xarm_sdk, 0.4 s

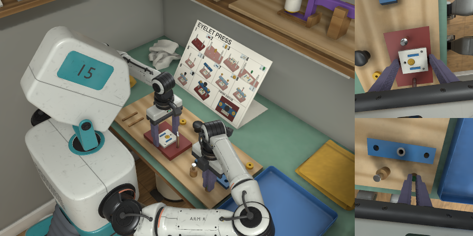R 362 -213 39, 0 0 -100, 0 -100 0, 10. L 389 47 49, 0 0 -100, -100 0 0, 82. Base. Camera -177 -689 1031, 47 55 -69, 76 -65 -1
right.set_servo_cartesian([361.6, -213.0, 39.0, -179.9, 0.1, -0.2])
right.set_gripper_position(68)
left.set_servo_cartesian([389.1, 47.0, 48.7, -179.9, 0.0, -89.9])
left.set_gripper_position(542)
base.move(0.0, 0.0, 0.0)

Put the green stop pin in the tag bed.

right.set_servo_cartesian([362.7, -208.8, 65.2, -179.9, 0.1, -0.2])
right.set_gripper_position(0)
left.set_servo_cartesian([399.2, 90.1, 89.4, -179.7, 0.2, -85.6])
